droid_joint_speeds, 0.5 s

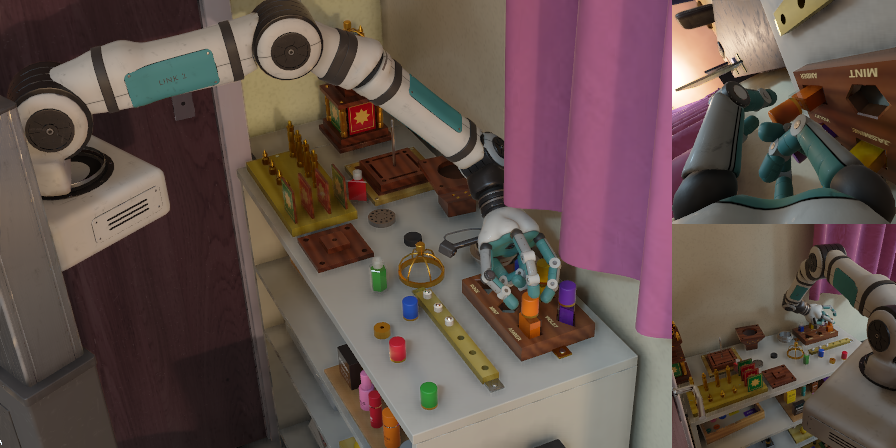R joints 33 75 61 114 -68 -156, 496 -532 83, -47 -70 -53, 88 -39 -27, 31, tips 0 -27 147, -22 7 87, -9 -14 111, -16 22 147, -39 -13 146. Torso joints 766. Base. Camera -594 -1286 1115, 57 61 -55, 69 -72 -8

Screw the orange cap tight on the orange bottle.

[0.05, -0.36, 0.81, -0.84, 0.56, 0.38, 0.79, 0.000, 0.000, 0.000, 0.000, 0.000, 0.000, 0.000, 0.000, 0.000, 0.000, 0.000, 0.000, 0.000, 0.000, 0.000, 0.000, 0.000, 0.000, 0.000]
